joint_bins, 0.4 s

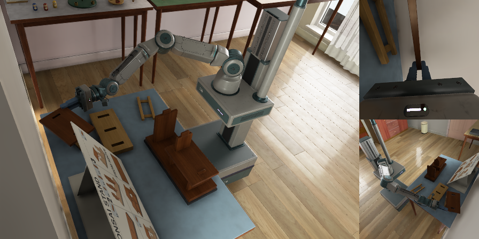R joints 31 75 54 66 -41 -22 -107, 921 -8 84, 96 28 -6, 5 1 100, 11. Torso joints 399. Base. Camera 1017 955 939, -42 -59 -69, -87 47 14

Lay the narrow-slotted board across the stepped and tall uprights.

130 127 132 129 127 125 127 0 128 128 128 128
